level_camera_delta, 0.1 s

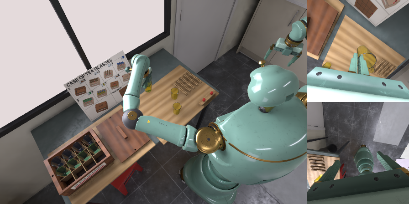R 649 749 707, -1 100 1, 89 1 -46, 110. L -89 850 635, 3 100 6, 47 -7 88, 5. Base. Camera 1066, -4 85 52, 100 5 0

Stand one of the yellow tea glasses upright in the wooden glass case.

R500500500500500500500 L468500454499506500496 B500500500
